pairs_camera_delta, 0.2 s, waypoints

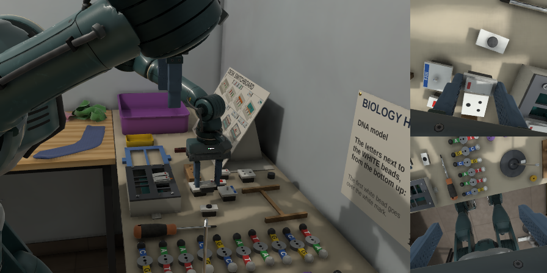R -64 -80 698, -4 93 35, 24 35 -91, 110. L 6 122 1071, -3 94 35, -97 6 -25, 45. Base. Camera 562, 4 -94 -35

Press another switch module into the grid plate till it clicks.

R: position x=+0 y=+0 z=+0 | L: position x=-21 y=-43 z=-15 rotation rx=+0.0 ry=-0.1 rz=+0.2 grip=-12 | base forward=+0 left=+0 turn_left=+0.0
